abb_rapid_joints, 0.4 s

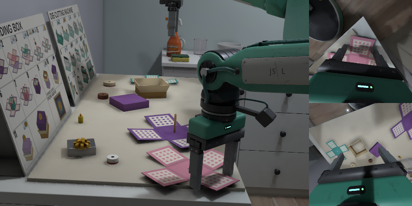R joints 103 38 -85 115 -75 97 -102, 485 -126 1071, 0 0 -100, 0 100 0, 110. L joints 98 92 -115 134 78 -78 1, 356 415 862, 1 -1 -100, 68 74 0, 84. Torso joints 597. Camera 398 1105 1213, 10 -95 -30, -99 -12 4
T_ROB_R: MoveAbsJ [102.9,38.3,-85.5,115.1,-75.4,96.9,-101.8], vmax, fine, tool0;
T_ROB_R: g_MoveTo 110.0;
T_ROB_L: MoveAbsJ [98.3,92.0,-114.7,134.3,78.0,-77.9,1.1], vmax, fine, tool0;
T_ROB_L: g_MoveTo 84.0;
Set_torso [596.7];

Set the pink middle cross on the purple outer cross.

T_ROB_L: MoveAbsJ [98.3,92.0,-114.7,134.2,78.1,-77.9,1.0], vmax, fine, tool0;
T_ROB_L: g_MoveTo 64.0;
